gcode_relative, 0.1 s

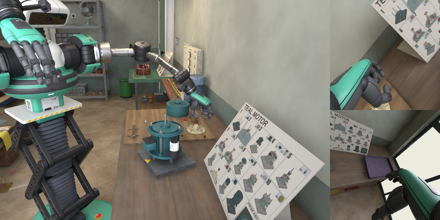R 461 -212 424, 0 0 -100, 100 0 0, 96, tips 15 -12 123, 21 106 124, 4 106 125, -13 107 122, -28 104 102. L 600 412 131, 0 0 -100, -93 -38 0, 11, tips 17 -28 106, 17 -66 108, 6 -43 74, -10 -40 66, -22 -39 59. Base. Camera 1041 -469 539, -56 75 -35, 80 60 0

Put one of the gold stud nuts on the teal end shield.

T2 G91 G1 X-0.4 Y14.4 Z-18.3 A0.2 B0.2 C-2.0 S11.4
